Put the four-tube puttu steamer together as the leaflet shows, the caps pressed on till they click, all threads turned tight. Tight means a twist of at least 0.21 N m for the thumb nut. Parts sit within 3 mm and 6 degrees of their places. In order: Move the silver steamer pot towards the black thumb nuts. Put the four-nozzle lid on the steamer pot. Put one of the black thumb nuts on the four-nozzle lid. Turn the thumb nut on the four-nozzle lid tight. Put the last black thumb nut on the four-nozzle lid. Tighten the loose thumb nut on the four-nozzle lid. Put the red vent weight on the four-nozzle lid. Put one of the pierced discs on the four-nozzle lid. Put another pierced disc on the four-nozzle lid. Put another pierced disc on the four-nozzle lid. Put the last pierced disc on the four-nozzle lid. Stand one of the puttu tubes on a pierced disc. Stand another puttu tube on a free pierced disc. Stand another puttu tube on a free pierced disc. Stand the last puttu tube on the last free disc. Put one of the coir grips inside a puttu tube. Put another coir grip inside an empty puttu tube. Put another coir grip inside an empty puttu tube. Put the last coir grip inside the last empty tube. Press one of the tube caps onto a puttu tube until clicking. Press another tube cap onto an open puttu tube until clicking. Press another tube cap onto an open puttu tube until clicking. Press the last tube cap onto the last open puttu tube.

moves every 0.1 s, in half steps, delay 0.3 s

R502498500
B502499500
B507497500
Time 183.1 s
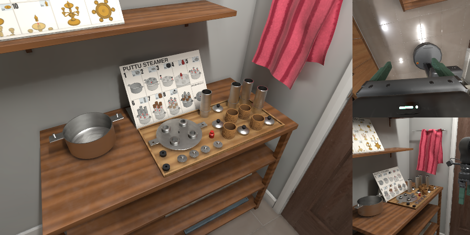C539 R456592234500600500593500536110e531504187

B514494500
B521491500
B528488499
B535485499
B541482500
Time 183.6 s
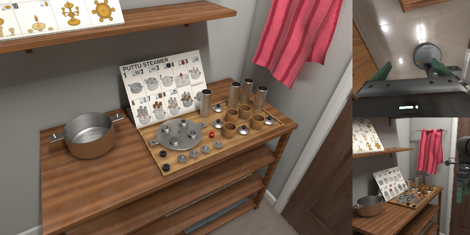C539 R457592241500600500593500536110e531504193

B545480500
B550478499
R502500500 B554476499
B558475499
B561474499
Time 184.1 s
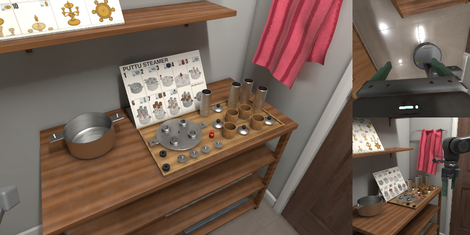C539 R458592265500600500593500536110e532504219

B563473499
B564472500
B564472500
B563472499
B562472499
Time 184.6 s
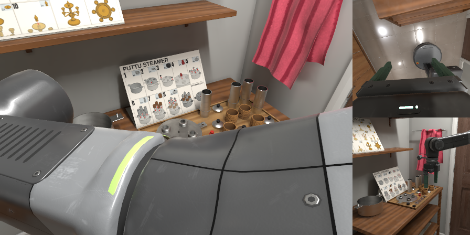C539 R460592303500600500593500536110e534504256

B561473499
B558475499
B555476499
B551478500
B546480500
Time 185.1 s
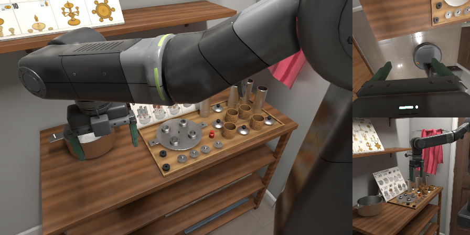C539 R462592341500600500594500535110e536504293

B540482499
B534485499
B528488500
B522491500
B515493500
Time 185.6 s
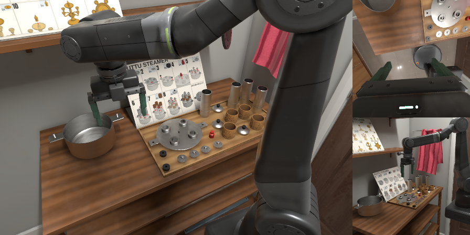C539 R464592367500600500594500535110e537504319

B508496500
hold
hold
hold
hold
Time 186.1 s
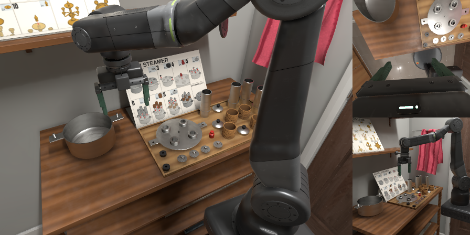C539 R464592375500600500594500535110e538504327

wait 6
R504498499
hold
hold
hold
hold
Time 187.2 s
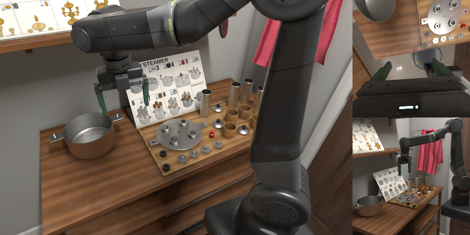C539 R464592375500600500594500535110e538504327

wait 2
R493504502
R480512507500498500460
R457526515500492500460
R438536518500484500460
R431542521500476500460
R433542521500468502460
R436538520500466502470
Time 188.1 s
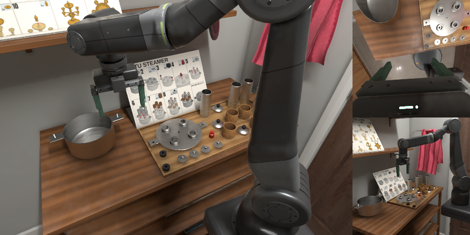C539 R455597377501600500591500541083e528507331

R438536520500466500500
R438538520502466500500
R438538520501466502500
R438536518500466502500
R438538518500466502500
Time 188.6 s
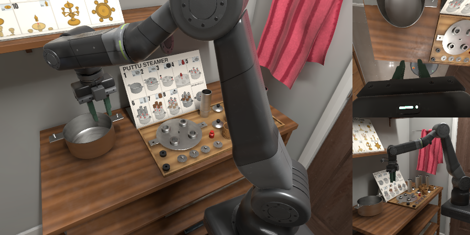C539 R438608383501600500576499565034e509516338

R438540518500466502500
R440540519500466502500
R442542517502466500500
R442546517502466500500
R445554516500470502500
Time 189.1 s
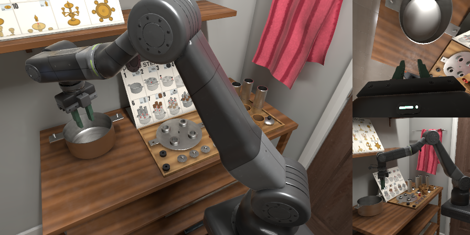C539 R418620389500600499548501588034e493529344

R449560517500474502500
R462560513501484502500
R476558507501492502500
R489544502
R498526500
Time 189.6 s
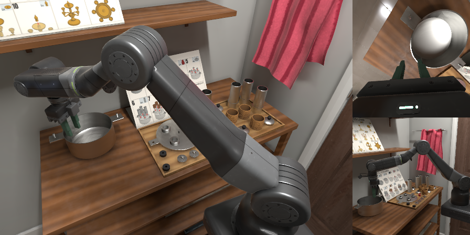C539 R404634393500600500524500597034e479545348

R502510500500500500500
R502502499
hold
hold
hold
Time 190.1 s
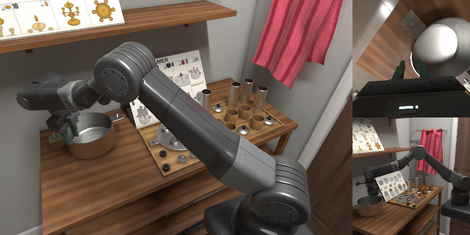C539 R402643394500600500522500598034e476550349

hold
hold
R502496499
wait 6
R504506499
R504518499
R502532500
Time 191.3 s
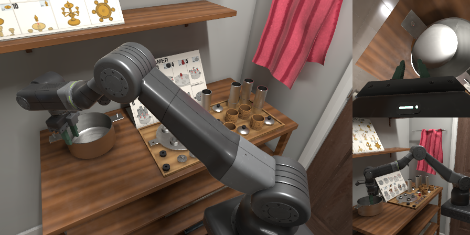C539 R402643394500600500522500597034e476550349

R502542500
R502546499
R502540499
R502528499
R502516499
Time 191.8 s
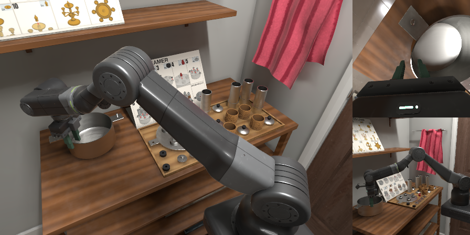C539 R402651394500600500522500597034e473554350

R502506499
hold
hold
R502498499500500500466
hold
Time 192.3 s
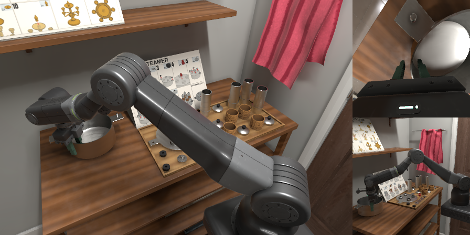C539 R402657394500600500522500597034e472556350

hold
hold
hold
hold
hold
hold
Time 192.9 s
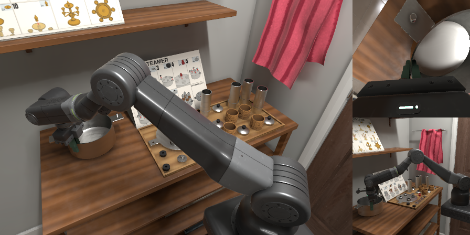C539 R402657394500600500522500598004e472556350

R507494489
R514490477
R526482453
R534472434
R541462423
R544456420
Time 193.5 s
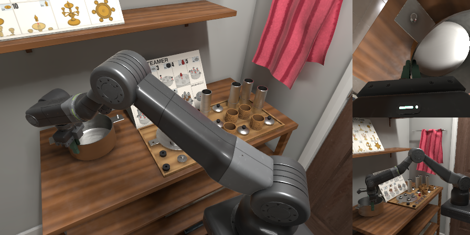C539 R404657389500600500521500598004e474552348

R544448418
R544452420
R542468426
R538484435
R531500448
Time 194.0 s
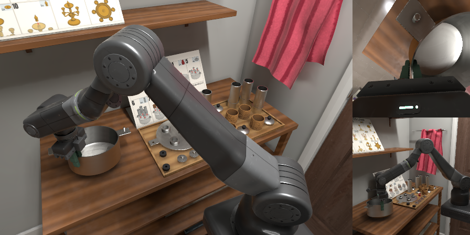C539 R415649366499600496522504597010e484535336

R524514460
R516520477
R509520490
R507512498
R506506501
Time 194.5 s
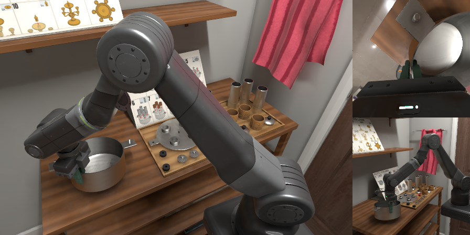C539 R422653353499600497522503598006e486531329

R504502501
R504502501
R504500501
hold
hold
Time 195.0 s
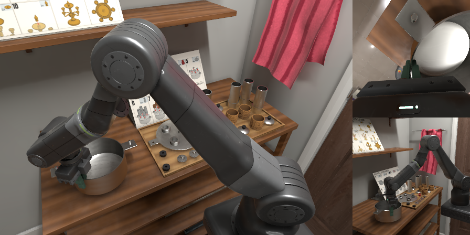C539 R422657352500600499522501598004e484533328

R502490500500500500500
hold
hold
R502492499
R502490499500500500500
hold
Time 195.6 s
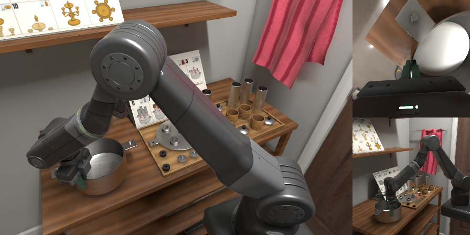C539 R422657353501600499522501598004e484533328

R502490499
hold
hold
R502500499502500500520
hold
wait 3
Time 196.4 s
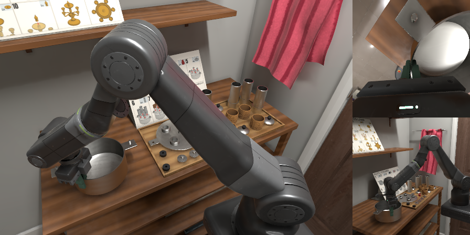C539 R422657352501600500521500598004e484533328

hold
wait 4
R502500500
R502500500502502500500
R502498500
hold
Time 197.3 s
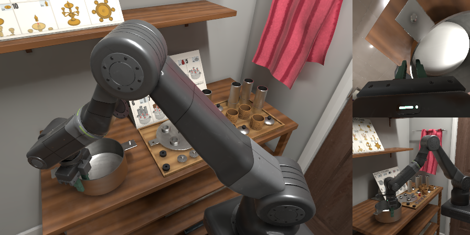C539 R422657353500600499522501598024e484533328

hold
R502488500
R504472501
R505446503
R511428507500500500534
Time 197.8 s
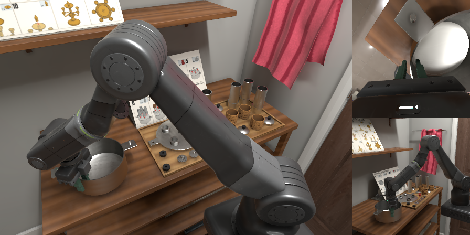C539 R422656353500600500522500597024e485533328

R524430518
R542444531
R559460547
R572472558500502500500
R581486565
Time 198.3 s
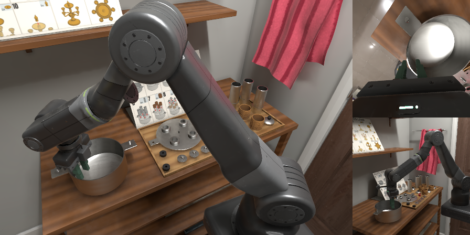C539 R429639358500600500522500597047e495524329

R585496566500502500500
R585504566500504500500
R585508568500504500500
R585510568
R583510567500504498500
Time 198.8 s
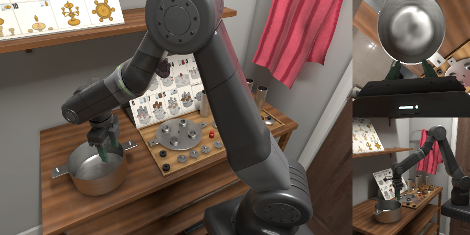C539 R449637374499600500525501597058e508517337

R585512568
R585514568502502500500
R585516566502504500500
R583518565
R581524565500502498500
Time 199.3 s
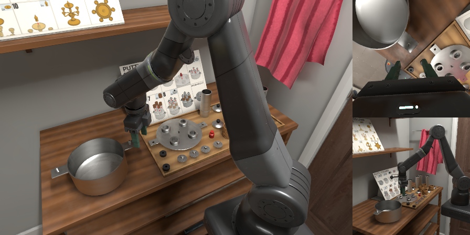C539 R472641393499600499527501596058e516515347

R576530561500502500500
R566536551
R552540541502502499500
R535546527
R521548515
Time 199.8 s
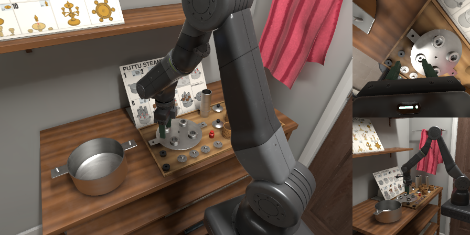C539 R494650411499600499530501595058e521517359

R511542505
R504530501
R502514499
R502504499
hold
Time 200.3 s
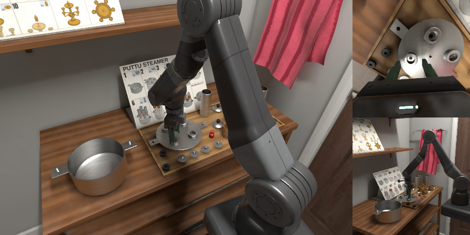C539 R498661415500600500530500595058e517524368

hold
hold
hold
R500498498
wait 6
R500506498
R501514496
R501520496
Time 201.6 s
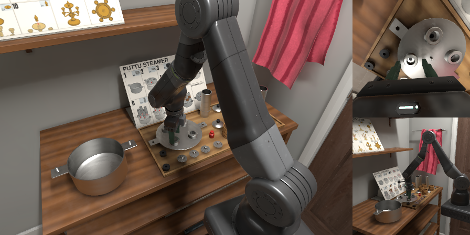C539 R498661415500600500530500595058e517524368

R503524497500502500500
R502520499
R502512500
hold
hold
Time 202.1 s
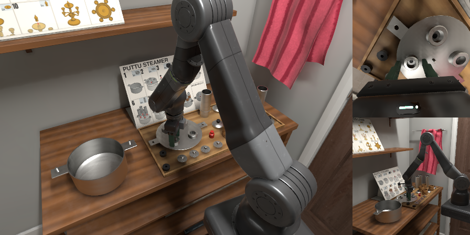C539 R498666414500600500531500595058e514527371

R500500498500500502470
hold
hold
R502498499
hold
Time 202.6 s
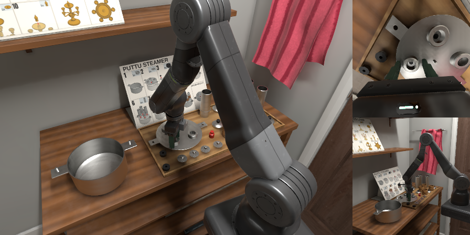C539 R498667414499600500531501595058e514528372

hold
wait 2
R500484498
R500466498
R497440497
R492416492
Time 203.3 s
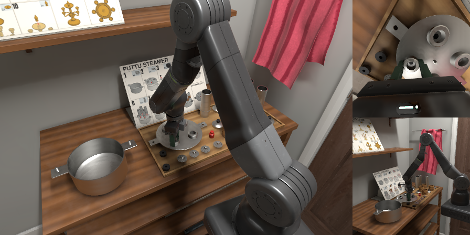C539 R498665414499600498531502595041e514527371

R479408485
R469414476
R456426467502498499500
R446434460
R433446453
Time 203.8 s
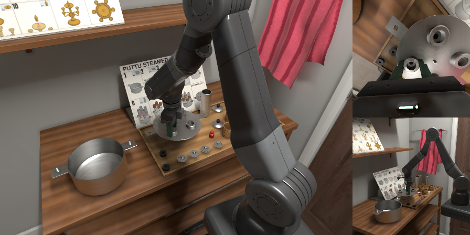C539 R493647411499600499531501595041e522517359

R427456445502498500500
R419468442502496500500
R418476439
R416482437
R416486437504498501500
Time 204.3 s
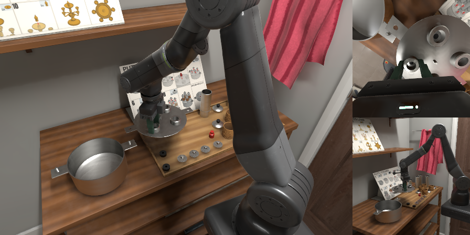C539 R472633396500600499530501596041e520513346

R416488439
R418488439502498500500
R418488439
R418490437502498500500
R420496440
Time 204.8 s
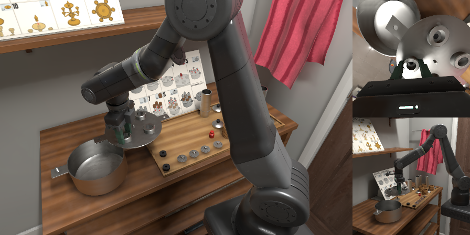C539 R451631380500600499529501596041e511515338

R423498443502498500500
R435504452
R450510461
R467518476
R483524486
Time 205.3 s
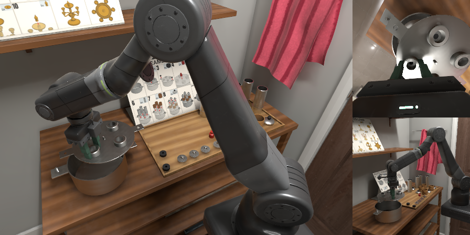C539 R428632363500600499527501596041e499521332

R495526495
R500522500
R502510500
R504500501
R504494499504500499500
